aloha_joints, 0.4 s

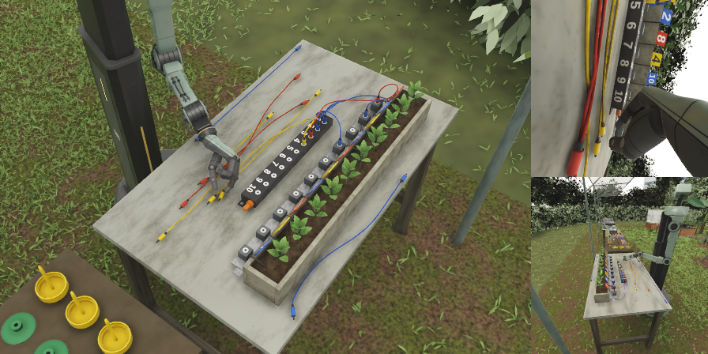R joints 101 -9 110 13 -34 -83, -26 -531 844, -60 -62 -50, 71 -71 3, 8, tips 20 37 149, 21 75 150, 8 52 90, -13 48 80. Torso joints 642. Base. Camera -545 -1541 2270, 36 52 -77, 83 -56 0
[1.769, -0.162, 1.915, 0.226, -0.594, -1.455, 0.07, 0.020, 0.037, 0.149, 0.021, 0.075, 0.150, 0.008, 0.052, 0.090, -0.013, 0.048, 0.080, 0.642, 0.000, 0.000, 0.000]

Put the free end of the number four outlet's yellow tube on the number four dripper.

[1.776, -0.159, 1.901, 0.253, -0.593, -1.481, 0.07, 0.020, 0.036, 0.149, 0.021, 0.076, 0.150, 0.008, 0.052, 0.090, -0.013, 0.048, 0.079, 0.642, 0.000, 0.000, 0.000]
